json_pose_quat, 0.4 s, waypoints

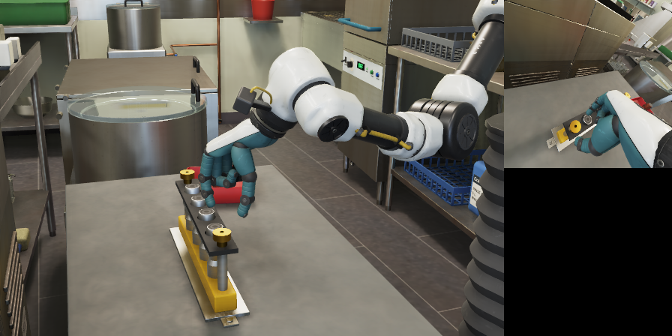R 625 -249 181, 14 7 -99, 30 -95 -3, 31, tips 16 14 125, 15 76 125, 7 43 73, -10 40 65, -21 39 59. Base. Camera 1088 446 538, -56 -76 -34, -81 59 0
{"arm": {"position": [0.625, -0.249, 0.181], "rotation": [0.025, -0.986, -0.148, -0.073], "gripper": 0.031, "thumb": [0.016, 0.014, 0.125], "index": [0.015, 0.076, 0.125], "middle": [0.007, 0.043, 0.073], "ring": [-0.010, 0.040, 0.065], "little": [-0.021, 0.039, 0.059]}, "base": [0.000, 0.000, 0.000]}

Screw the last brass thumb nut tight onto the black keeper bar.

{"arm": {"position": [0.596, -0.246, 0.217], "rotation": [0.070, -0.955, -0.219, -0.186], "gripper": 0.028, "thumb": [0.015, 0.017, 0.125], "middle": [0.007, 0.044, 0.074]}}
